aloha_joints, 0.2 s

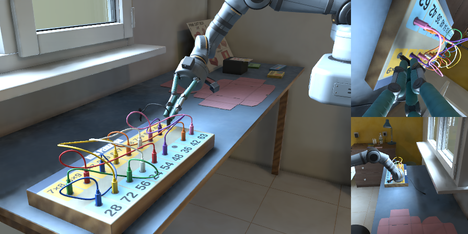R joints 76 -90 71 74 61 63 -132, 530 200 80, 0 81 -58, -93 22 30, 7. Torso joints 726. Camera 58 1030 430, 45 -82 -35, -88 -48 0
[1.323, -1.576, 1.245, 1.290, 1.071, 1.092, -2.298, 0.06, 0.726]

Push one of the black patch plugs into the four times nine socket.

[1.317, -1.571, 1.257, 1.283, 1.073, 1.090, -2.301, 0.00, 0.726]
